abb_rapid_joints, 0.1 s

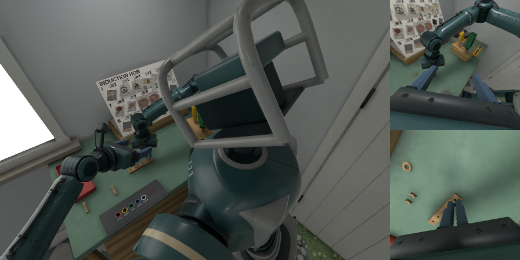R joints 90 31 -108 90 90 -71 115, 492 -138 784, 1 1 -100, -84 -55 -1, 8. L joints 83 49 -74 125 105 -42 -15, 376 -7 1025, 8 -86 -50, -100 -9 0, 86. Torso joints 317. Base. Camera -21 281 1488, 37 -65 -67, -88 -48 -3
T_ROB_R: MoveAbsJ [89.8,31.3,-107.9,89.8,90.1,-71.1,115.4], vmax, fine, tool0;
T_ROB_R: g_MoveTo 7.7;
T_ROB_L: MoveAbsJ [83.1,49.4,-74.5,124.8,105.1,-42.1,-14.6], vmax, fine, tool0;
T_ROB_L: g_MoveTo 86.4;
Set_torso [316.7];
Set_base [0.0,0.0,0.0];

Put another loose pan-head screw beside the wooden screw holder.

T_ROB_R: MoveAbsJ [89.3,31.3,-108.1,89.8,89.6,-70.7,115.5], vmax, fine, tool0;
T_ROB_R: g_MoveTo 0.0;
Set_base [-0.1,-0.1,0.0];
